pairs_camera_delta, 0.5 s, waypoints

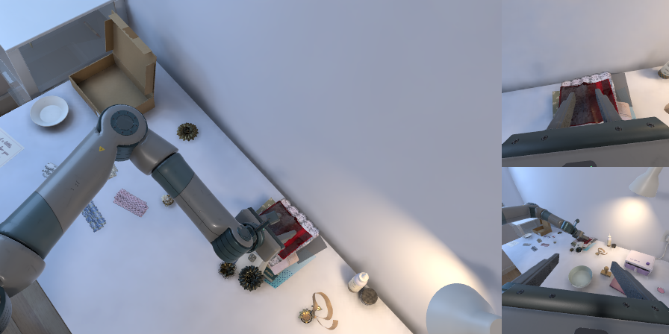R 21 539 756, 10 -59 80, 92 36 15, 128. L 86 156 1274, 49 -3 87, 63 71 -33, 50. Camera 1221, 8 -48 -88

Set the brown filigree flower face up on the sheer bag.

R: position x=+0 y=+0 z=+0 rotation rx=+0.1 ry=+0.1 rz=+0.0 | L: position x=-31 y=-1 z=-52 rotation rx=-1.1 ry=+3.4 rz=+7.9 grip=+3
